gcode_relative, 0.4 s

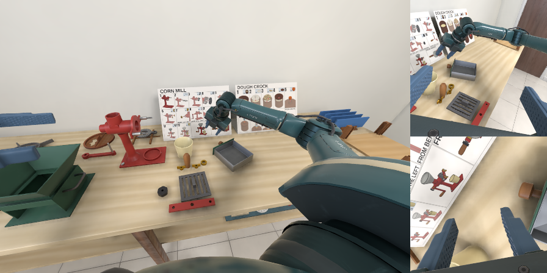R 579 -389 122, 48 -6 -87, -79 -46 -40, 54. L 415 94 374, 1 -98 -20, -100 -1 -1, 110. Base. Head -32 36. Camera 103 -46 506, 68 -43 -59, -53 -85 0

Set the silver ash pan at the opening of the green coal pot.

T1 G91 G1 X-11.4 Y-7.0 Z-4.0 A-10.1 B5.4 C-11.8 S54.2
